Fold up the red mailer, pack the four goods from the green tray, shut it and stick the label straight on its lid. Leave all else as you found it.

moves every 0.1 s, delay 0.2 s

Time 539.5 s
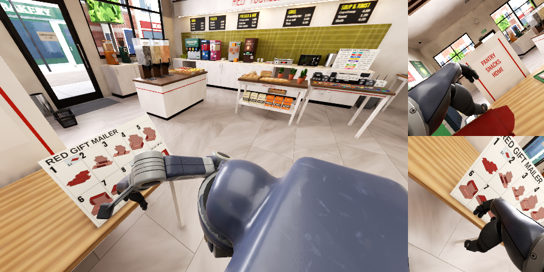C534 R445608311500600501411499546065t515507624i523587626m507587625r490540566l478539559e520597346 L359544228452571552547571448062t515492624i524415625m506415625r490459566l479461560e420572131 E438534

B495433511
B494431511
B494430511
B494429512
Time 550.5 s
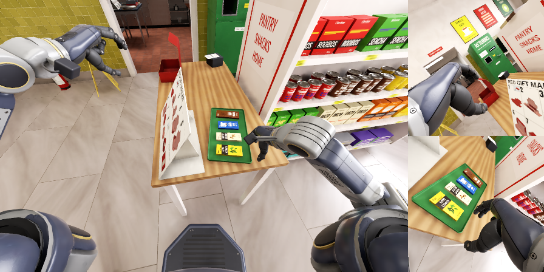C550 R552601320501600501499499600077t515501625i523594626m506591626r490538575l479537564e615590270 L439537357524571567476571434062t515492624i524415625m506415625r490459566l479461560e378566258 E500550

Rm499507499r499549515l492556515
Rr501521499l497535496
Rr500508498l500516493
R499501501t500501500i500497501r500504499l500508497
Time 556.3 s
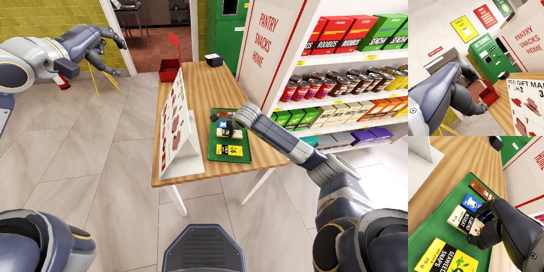C550 R534620359500600500504500600042t516520624i521578626m504578626r487575621l472574609e596590292 L439537356524571567476571434062t515492624i524415625m506415625r490459566l479461560e378565257 E500550

R504499540500501500500e487486517
R504499540e486485517
R504498540e483487516
R504499540e481487516
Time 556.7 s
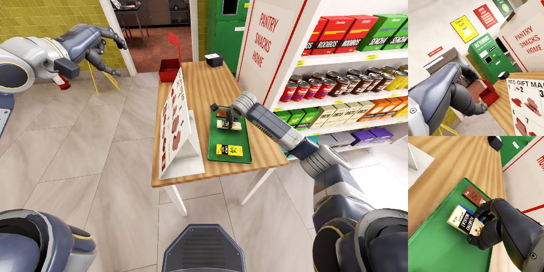C550 R535620376500600499506501600042t515520624i521578626m504578626r487574621l472574609e590585299 L439537356524571567476571434062t515492624i524415625m506415625r490459566l479461560e378565257 E500550

R504499539501501500500
R503501535
R502503528
R502507516
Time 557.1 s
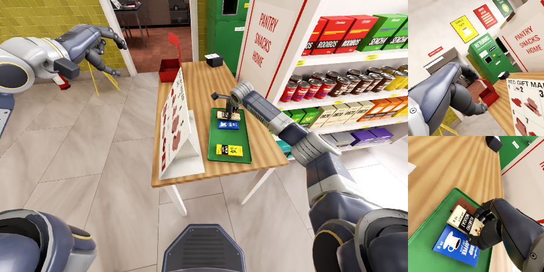C550 R537620394500600499507501600042t515520624i521578626m504578626r487574621l472574609e581579306 L439537356524571567476571434062t515492624i524415625m506415625r490459566l479461560e378565257 E500550

R502510505t502520495i499488498m500493498r500499500
R502508499t500507499i500496500m500497500r500499500
R501504498t500499500i500501500m500501500r500501501l500501500
Rt500498500i500502500m500502500r500503501l500502500
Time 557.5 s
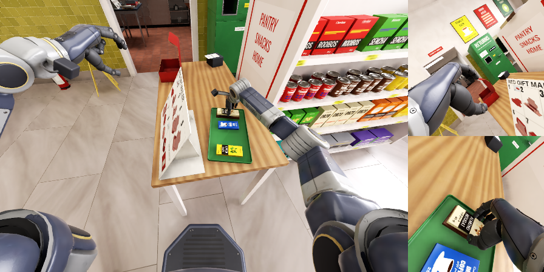C550 R537624400500600500507500600043t515520624i521578626m504578626r487574620l472574609e578579307 L439537356524571567476571434062t515492624i524415625m506415625r490459566l479461560e378565257 E500550

Rt499500500i500501500m500501500r500502501
Rt500499500i500501500m500502500r500503500l500502500
Rt500497500i500503500m500503500r500506501l500504500
Rm500502500r500507501l500503500
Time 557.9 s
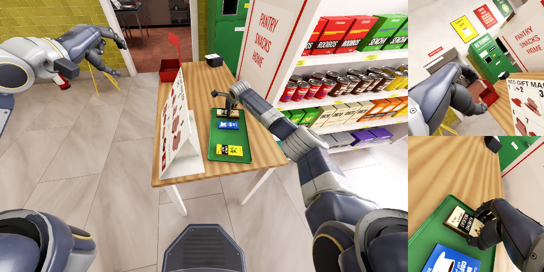C550 R537624401501600500507500600047t515518624i521580626m504580626r488574621l472575609e578579307 L439537356524571567476571434062t515492624i524415625m506415625r490459566l479461560e378566257 E500550

R501502498t500494500i500504500m500502500r500508501l500506500
Ri500501500r500504500l500505500
Ri500499500m500500499l500505500
R501499498t500499500r500499500
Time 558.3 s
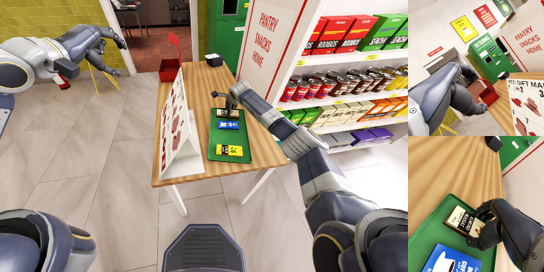C550 R537625400500600500507500600055t515513624i521583626m504583626r488582622l472581609e578580307 L439537356524571567476571434062t515492624i524415625m506415625r490459566l479461560e378565257 E500550

Rt500497500i500502500m500502500r500502500l501503500
Rm500503500l501503500
Rt500498500m500502500
Rl500501500
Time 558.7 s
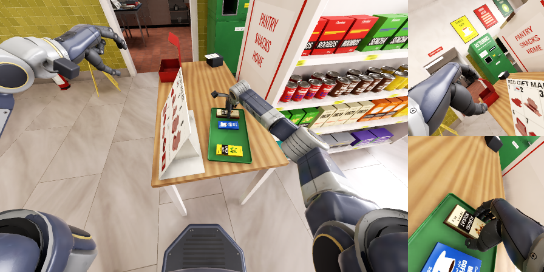C550 R537625400500600500507500600060t515509624i521584626m504584626r488584622l473586609e578580307 L439537356524571567476571434062t515492624i524415625m506415625r490459566l479461560e378565257 E500550

Rt500497500i500503500m500503500r500503500l500503500
Rl500502500
Rm500502500
hold
R501499498t500497500i500503500m500503500r500503500l500502499
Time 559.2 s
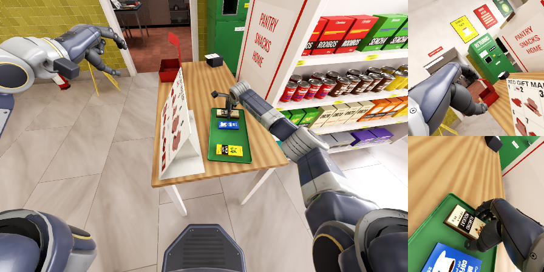C550 R537625400500600500507500600066t515506624i521587626m504587625r487588622l473590609e578580307 L439537356524571567476571434062t515492624i524415625m506415625r490459566l479461560e378565257 E500550

hold
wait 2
Rl499504499
hold
R500500499
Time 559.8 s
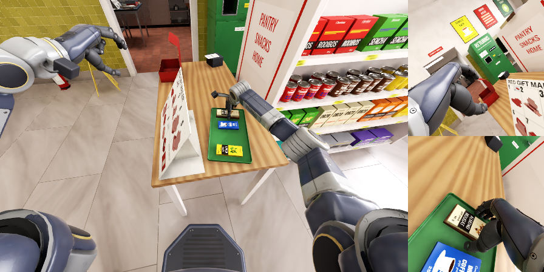C550 R537625400500600500507500600071t515504624i521590626m504590625r487590622l473588609e578580307 L439537356524571567476571434062t515492624i524415625m506415625r490459566l479461560e378565257 E500550

R500504499
R500507498t500503500i500498500m500497500r500498500l500498501
R501506497t500505500i500499500m500499500
R501503496t501513500i500495500m500496500r500495500l500496501
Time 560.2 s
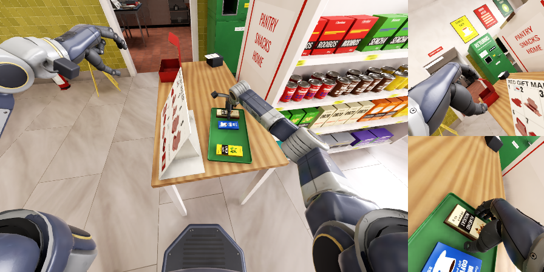C550 R537626400500600500507500600071t515504624i521590626m504590625r487590622l472592608e578581307 L439537356524571567476571434062t515492624i524415625m506415625r490459566l479461560e378565257 E500550

Rt500503500i500497500m500496500
R500501497t500504500i500498500m500498500r500496500l500497500
Rt500496500i500497500m500498500r500499500l500499500
R501500499t500500499i500496500m500499500r500497500l500498500
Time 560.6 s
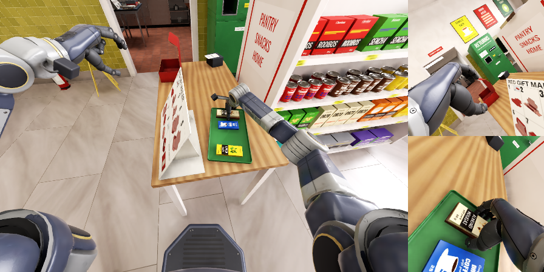C550 R537627399500600500507500600059t515513625i521587626m504587626r487586622l472588609e578582306 L439537356524571567476571434062t515492624i524415625m506415625r490459566l479461560e378565257 E500550

Rt500500499l500498500
Rt500504500i499500500r500497500l500497500
Rt500511500i500497500m500497500r500498500
Rt501520498i500492499m500495499
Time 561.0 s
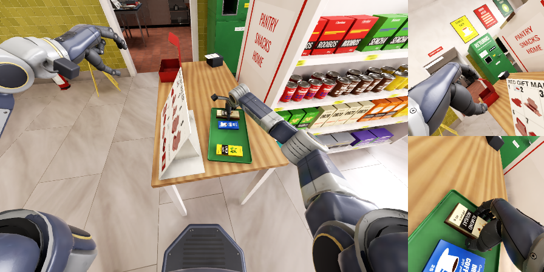C550 R537628399500600500507500600058t515512624i521584626m504585625r488583622l472585609e578582306 L439537356524571567476571434062t515492624i524415625m506415625r490459566l479461560e378565257 E500550

R501499500t502532493i500484498m500491498r500495500
Rt502532491i499483498m500491498
R500499500t502535490i499479497m500488498r500494499l500497500
Rl500496500
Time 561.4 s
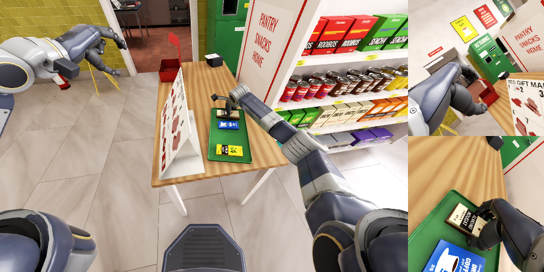C550 R537628399500600500507500600052t516516624i521584625m504583625r487582622l472583609e578582306 L439537356524571567476571434062t515492624i524415625m506415625r490459566l479461560e378565257 E500550

Ri500479497
Rt502532491i500481497
Rt501529493i500482498m501490499r501495500
Rt500526494i500484499m501491499
Rt500524495i500486499r501496500
Rt500522496m500492499
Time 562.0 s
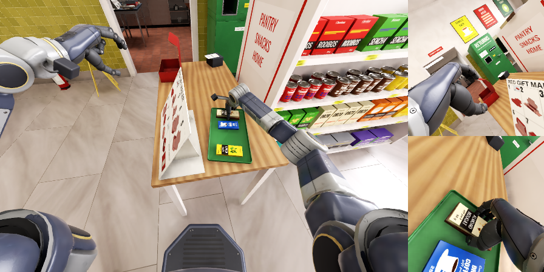C550 R537628399500600500507500600052t516516624i520583625m504583625r487582621l472579609e578582306 L439537356524571567476571434062t515492624i524415625m506415625r490459566l479461560e378565257 E500550

R501495499t500520496i500487499
R501487499m500493499
R500484495t500523495m500493499
R500487488501499500500t500526494i500485498m500492498e510496498
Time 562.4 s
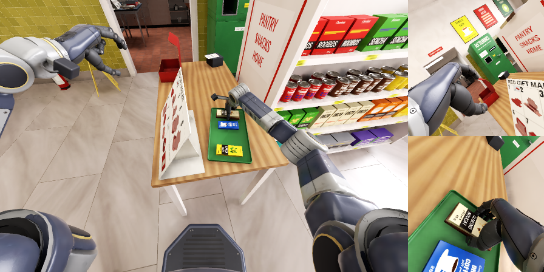C550 R537627399500600500507500600053t516515624i521583626m504583625r488582622l472579609e578581306 L439537356524571567476571434062t515492624i524415625m506415625r490459566l479461560e378565257 E500550

R500492481500498500500t500529493i500484498m500491498
R499496476500497500500t500530493i500483498r500495499
R498500473500497500500i500484498
R498500473500497500500t501529493
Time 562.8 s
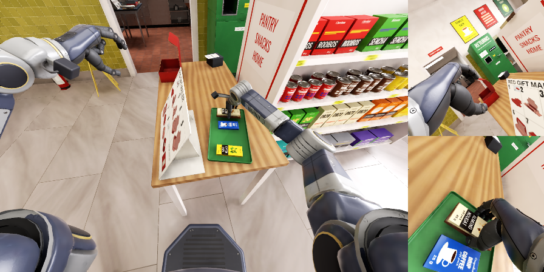C550 R537622393500600500505500600052t515516624i521583625m504583625r488582622l472579609e584582304 L439537356524571567476571434062t515492624i524415625m506415625r490459566l479461560e378566257 E500550

R499500473499497500500
R499499473499497501500t500527494i500485499m501492499r500496500
R499499479e510504492
R500500489500499500500t500526494i500486499
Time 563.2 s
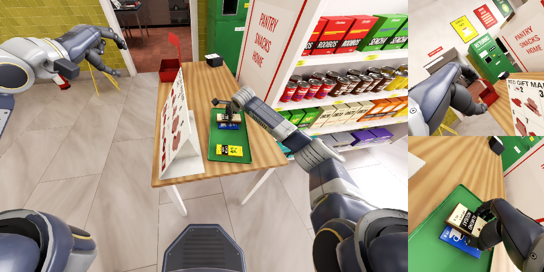C550 R536622382500600500500500600052t515515624i521583625m504582625r487581621l472579609e590587298 L439537356524571567476571434062t515492624i524415625m506415625r490459566l479461560e378566257 E500550

R500499497
hold
hold
hold
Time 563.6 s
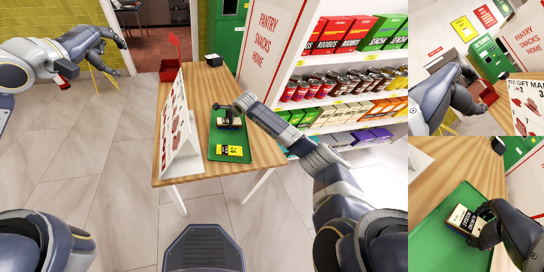C550 R535623378500600500499500600052t515515624i521583626m504583625r487582622l472579609e592587297 L439537356524571567476571434062t515492624i524415625m506415625r490459566l479461560e378566257 E500550

R501503499
R501508499t500520496i500489499m500494499r500497500
R501506500t500507499i500496500m500498500r500499500
Rt500499500i500501500m500501500r500501500l500501500
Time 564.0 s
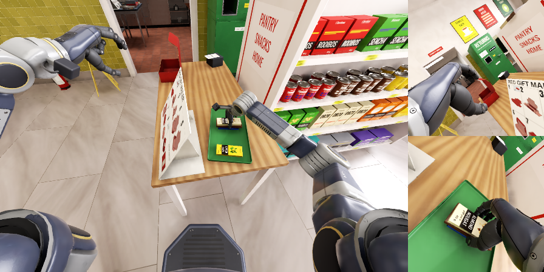C550 R535624378500600500499500600052t515515624i521583626m504583625r487582622l472579609e592588297 L439537356524571567476571434062t515492624i524415625m506415625r490459566l479461560e378566257 E500550

Rt500498500i500502500m500502500r500502500l500503500
R500500499t500499500l500502500
Rt500499500i500502500m500502500r500502500l500502500
Rt500498500i500503500m500502500r500502500l500503500
Rt500497500i500502500m500501500
R501499500t500494500i500502500m500502500r500503500l500506500
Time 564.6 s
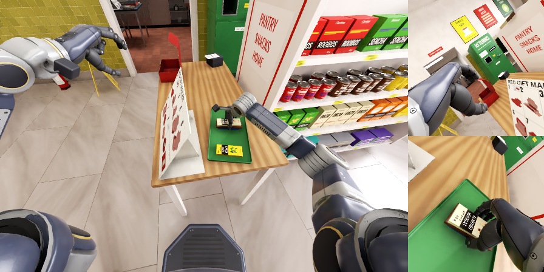C550 R535625378500600500499500600058t515512624i521586626m504585625r487584622l472582609e591588297 L439537356524571567476571434062t515492624i524415625m506415625r490459566l479461560e378566257 E500550

Ri499500500l501503500
Ri500500499
Rl500502500
Rt500499500i500501500m500501500r500502500l500503499
Rt500499500l500503499
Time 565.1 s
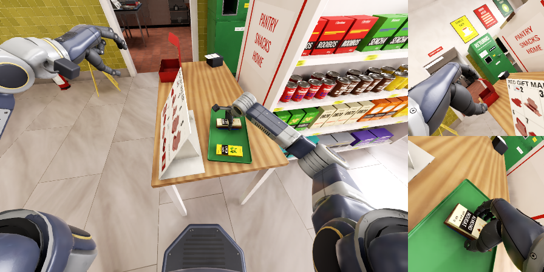C550 R535625378500600500499500600066t515506624i521587625m504587625r487588622l473588609e591588297 L439537356524571567476571434062t515492624i524415625m506415625r490459566l479461560e378566257 E500550

R500500499m500501500
R500504499
R501507499t500501500r500498500l499501500
R501507499t500506500i500498500m500498500
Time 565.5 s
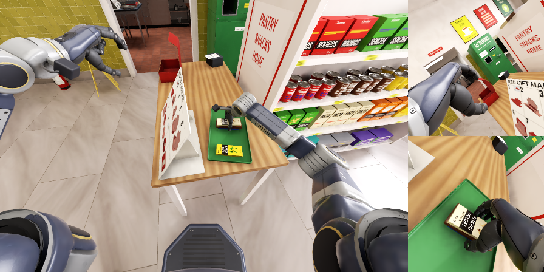C550 R535626378500600500499500600068t515505624i521588625m504588625r487589622l473589609e591588297 L439537356524571567476571434062t515492624i524415625m506415625r490459566l479461560e378566257 E500550

R501505499t500501500i500501500m499500500
Rt500505500i500497500m500498500
Rt500498500i500499500m500499500
Rt500501500i500497500m500497500r500497500l500497500
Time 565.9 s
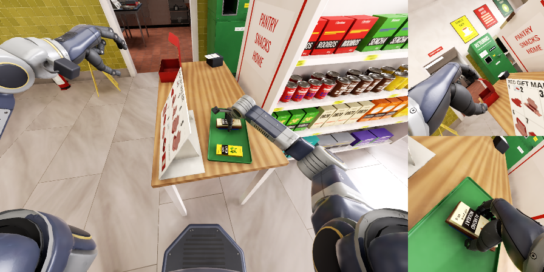C550 R535628378500600500499500600063t515509624i521587626m504587625r487587622l472589609e591589296 L439537356524571567476571434062t515492624i524415625m506415625r490459566l479461560e378566257 E500550

Rt500504500m500498500
Rt501512499i500495500m500497499r500496500l500496500
R500500498t501523497i500489499m500494499r500497500
Rt502530494i500484499m500491499r500495500l500496500
Rt501519497i500489499m500494500r500497500
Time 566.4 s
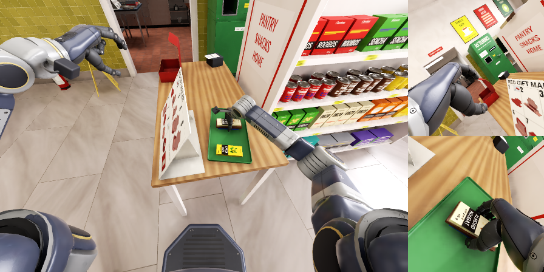C550 R535628378500600500499500600054t515515624i521584625m504584625r487584622l472585609e591589296 L439537356524571567476571434062t515492624i524415625m506415625r490459566l479461560e378566257 E500550

Rt500512499i500490500l500495500
Rt500513498i500489499m500494499
Rt500517497i500488499m500493499r501497500l501500500
Rt502529492i500482497m500491498r501496499l501500500
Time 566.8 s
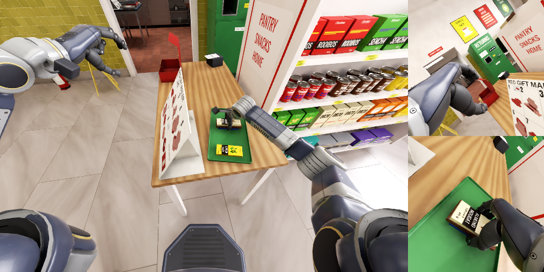C550 R535628378500600500499500600051t516516624i521583626m504582625r487583622l472581609e591589296 L439537356524571567476571434062t515492624i524415625m506415625r490459566l479461560e378566257 E500550

Rt502533491i500481497m500490498r500495499
R501499498t502534490i499480497m500489498l500499500
Rt502532491i499481497
Rt501530492i500482497m501490498
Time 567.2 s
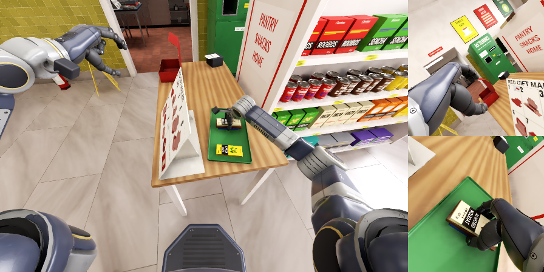C550 R535628378500600500499500600050t516517624i521582625m504582625r487582621l473581609e591589296 L439537356524571567476571434062t515492624i524415625m506415625r490459566l479461560e378566257 E500550

Rt501527494i500484498m501491499r501496500
Rt500524495i500486499m501492499r501497500l499500500
Rt500522496i500487499m500493499
R500498499t499519496i500489499m500494499r500498500
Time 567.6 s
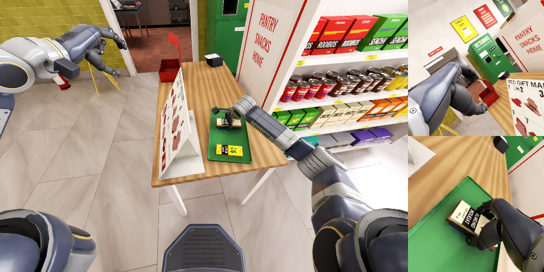C550 R535628378500600500499500600050t516516624i521582625m504581625r487582621l472581609e591590296 L439537356524571567476571434062t515492624i524415625m506415625r490459566l479461560e378566257 E500550

R500491499t499518497l501499500
R500484498t499520496i500488499
R499485490t500523495i500486498m500493499r500497500
R499490481500501500500t501526494i500485498l500499500e507499496
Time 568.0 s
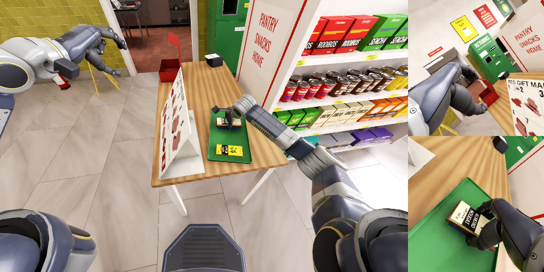C550 R535625378500600500499500600051t515516624i521582625m504581625r487582622l472581609e591588296 L439537356524571567476571434062t515492624i524415625m506415625r490459566l479461560e378566257 E500550

R499494473m500492499e509502493
R499498468500501500500t501527494e509507489
R498500466500502500500t501526494e507509488
R497499466l500499500e506508489
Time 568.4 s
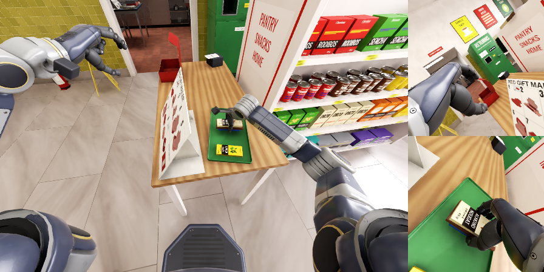C550 R535622367500600501500499600050t516516624i521582625m504581625r487582622l472581609e595590293 L439537356524571567476571434062t515492624i524415625m506415625r490459566l479461560e378565257 E500550

R497499466499501500500t500525495e506509489
R498500466499501500500e505508490
R498500466499501500500t500524495i500487499e505508490
R498499466499502500500t500523496m501493499e504508490
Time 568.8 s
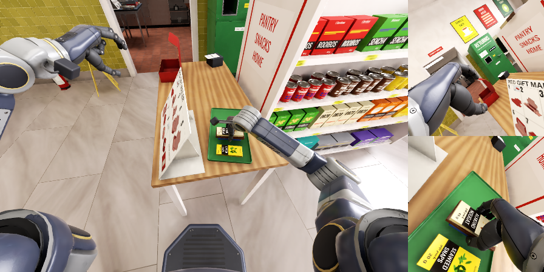C550 R533622352500600501503499600050t515516624i521581625m504581625r487582622l472581609e598594287 L439537356524571567476571434062t515492624i524415625m506415625r490459566l479461560e378566257 E500550

R498499466t500522496l499499500e503507490
R497500468500501500500i500488499e502507491
R499499480
R500499493
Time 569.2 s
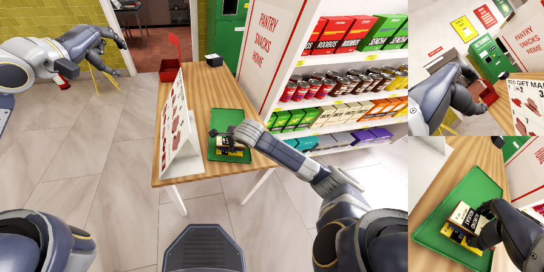C550 R532622338500600500505500600051t515515625i521581626m505581625r487581622l472580609e600598283 L439537356524571567476571434062t515492624i524415625m506415625r490459566l479461560e378566257 E500550

Rt500523495l501498500
hold
hold
R500503499t501525494i499487498
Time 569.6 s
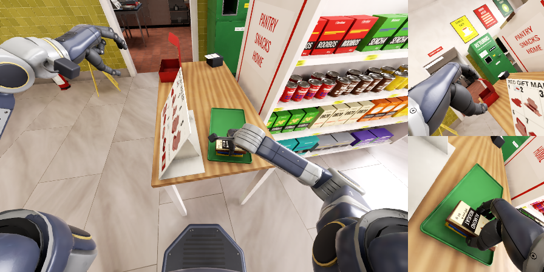C550 R532622336500600500505500600051t515515624i521581626m505581625r487581622l472580609e600598282 L439537357524571567476571434062t515492624i524415625m506415625r490459566l479461560e378565257 E500550

R500508499t500519497i499490499m500495499
R501506500t500506500i500497500m500498500r500499500l500499500
Rt500499500i501501500m500501500r500501500l500501500
R501500500t500498500i501502500m500502500r500503500l500503500
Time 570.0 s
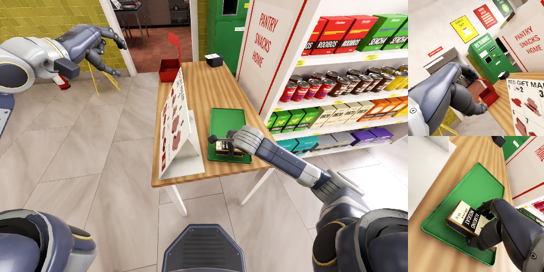C550 R532625336500600500505500600051t516515625i521581625m504581625r487581622l472580609e600599281 L439537357524571567476571434062t515492624i524415625m506415625r490459566l479461560e378565258 E500550

Ri500502500m500502500
Rr500501500
Rt500498500i500503500m500502500r500502500l500503500
Rt500497500i500501500
Rr500501500
Rt500497500l500503500
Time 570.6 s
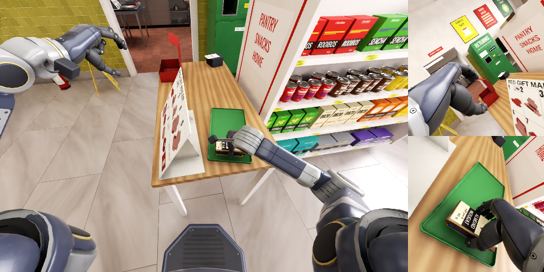C550 R532625337500600500505500600059t516510625i521585626m504584625r487585622l472585609e600599281 L439537357524571567476571434062t515492624i524415625m506415625r490459566l479461560e378565258 E500550

Rt499496500i500502500m500503500r500503500l501503500
hold
Rl501500501
Rl500500501
Rt500499500i500502500m500501500r500501500l500502500
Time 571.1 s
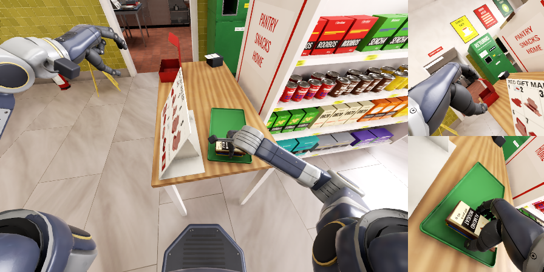C550 R532625337500600500505500600065t515506625i521587626m504587625r487588622l473588609e600599281 L439537357524571567476571434062t515492624i524415625m506415625r490459566l479461560e378565258 E500550

Rl500502499
hold
R500503499
R500506499t500499500r500499500l500499500
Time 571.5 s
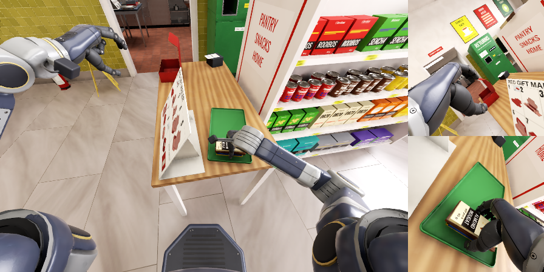C550 R532625337500600500505500600067t515506625i521588626m504588625r487589622l473590609e600599281 L439537357524571567476571434062t515492624i524415625m506415625r490459566l479461560e378565258 E500550

R501507499t500504500i499498500m500498500
R501505499t500501500m500499500
R500502499t500506500i500497500m500498500
Rt500499500i501500500m499500500
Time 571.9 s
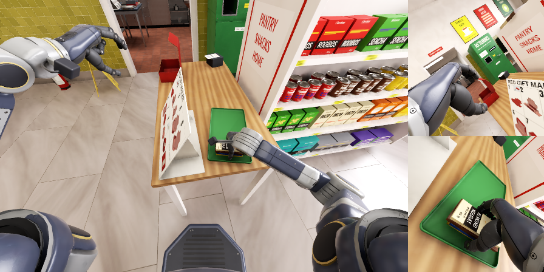C550 R532628337500600500505500600064t515507625i521587626m504587625r487588622l473589609e600600280 L439537357524571567476571434062t515492624i524415625m506415625r490459566l479461560e378565258 E500550

hold
R501500499t500499500r500497500l500498500
Rt500506500i499497500m500498500
Rt501516499i499492500m500496500
Rt501525496i499487499m501493499
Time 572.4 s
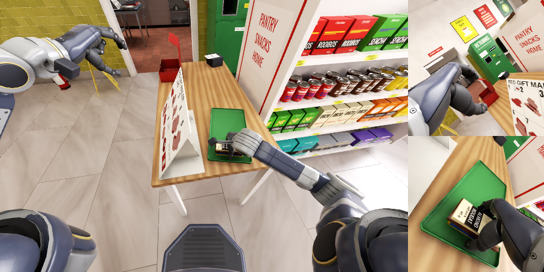C550 R532628337500600500505500600063t515509625i521586626m504587625r487586622l473587609e600601280 L439537357524571567476571434062t515492624i524415625m506415625r490459566l479461560e378565258 E500550

Ri500488499m500493499r500494500l500494500
Rt500511498i500492499m500496499
Rt501508499
Rr501499500
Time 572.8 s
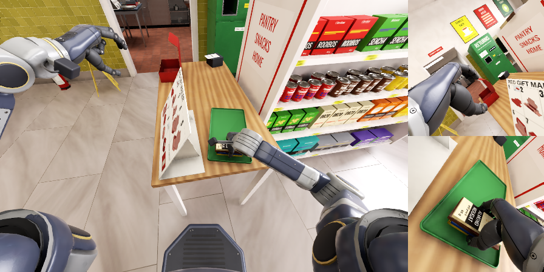C550 R532628337500600500505500600050t515517624i521583625m504583625r487582622l473582609e600601280 L439537357524571567476571434062t515492624i524415625m506415625r490459566l479461560e378566258 E500550

Rt501513498i500491499m500496500r501498500l499500500
R500500498t501525494i500485498m500494499r501497499
Rt502530492i500482498m500492499
Rt502534490i499478496m500488498r500496499l500499500
Ri499477496l500495500
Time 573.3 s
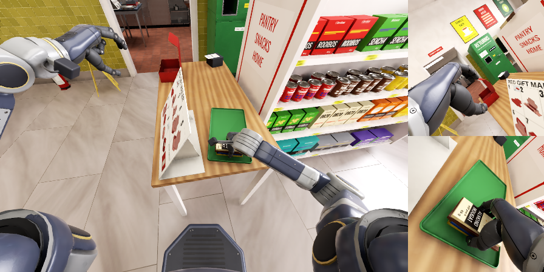C550 R532628337500600500505500600050t516517624i521582625m504582625r488582622l472581609e600601279 L439537357524571567476571434062t515492624i524415625m506415625r490459566l479461560e378565258 E500550

Rm501487498
Rt502532491i500478497m501488499
Rt501530492i500480497m501489498
Rt501528493i500481498m500491499r500498500l501497501
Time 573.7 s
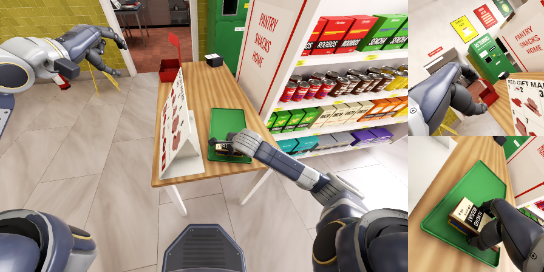C550 R532628336500600500505500600049t516517624i520581625m504581625r487581621l472579609e600601279 L439537357524571567476571434062t515492624i524415625m506415625r490459566l479461560e378565258 E500550

Rt500525494i500484498
Rt500523495i500485498m500492499l501499500
R501499499t499521496m501493499r500499500l501500500
R501494499t499520496i500486498l501501500
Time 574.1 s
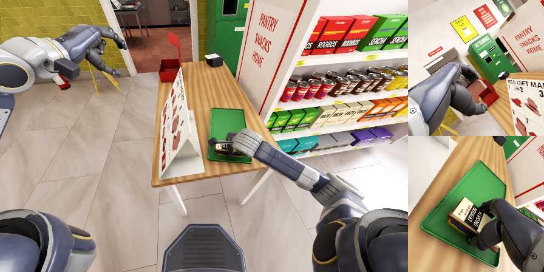C550 R532628336500600500505500600049t516517624i521581625m504581625r487581621l472578609e600601279 L439537357524571567476571434062t515492624i524415625m506415625r490459566l479461560e378565258 E500550

R500488499l501500500
R500480499t500522496l501500500e500489511
R500474499t501525494i500486498
R501471499t501527494i500485498m500492499r500498500
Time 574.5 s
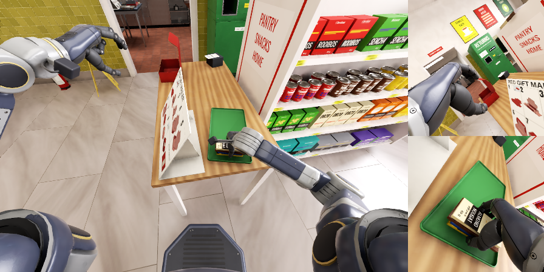C550 R532625336500600500505500600050t515516624i521581625m504581625r487581621l473579609e600598282 L439537357524571567476571434062t515492624i524415625m506415625r490459566l479461560e378565257 E500550

R500472499t501528494i500484498l499500500
R500483499t502529493m500491498
R500494499t502528493
Rt501527494l500499500
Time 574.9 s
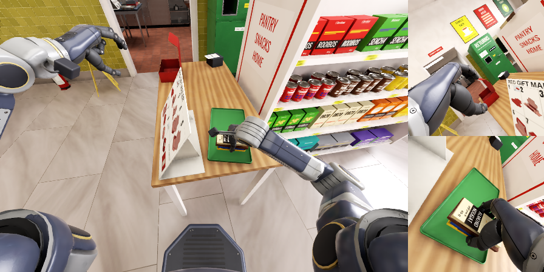C550 R532613336500600500505500600049t515516624i522581625m504581626r487581622l473580609e599594287 L439537356524571567476571434062t515492624i524415625m506415625r490459566l479461560e378566257 E500550

hold
hold
Rt501525494i499485498m500492498
R501499500
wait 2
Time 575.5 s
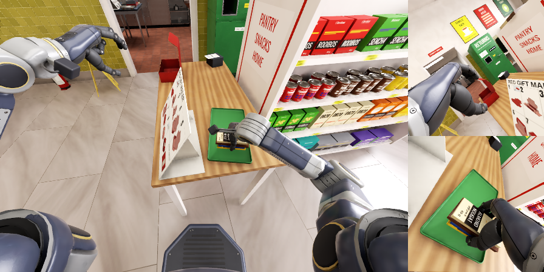C550 R532613336500600500505500600049t515516624i521581625m504580625r487581622l472580609e599594287 L439537356524571567476571434062t515492624i524415625m506415625r490459566l479461560e378566257 E500550

R501499499
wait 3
R507493492500499500500
R513487484
R515484481500498500500
